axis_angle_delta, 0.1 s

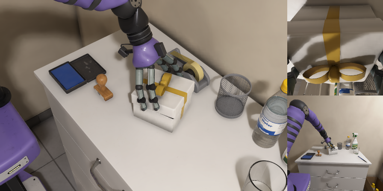R 311 504 81, 47 11 -88, -35 93 -8, 126, tips 18 -76 145, 18 69 147, -18 68 148, -18 -71 146. Camera 747 87 739, -51 41 -75, 63 78 0

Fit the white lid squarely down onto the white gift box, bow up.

position: 0.2 -0.1 -0.3; rotation: 0.49 0.87 -0.01 2.8; gripper: 11.4; thumb: 0.0 0.6 0.2; index: 0.0 -1.3 0.3; middle: 0.0 -1.4 0.3; ring: 0.0 1.8 0.4
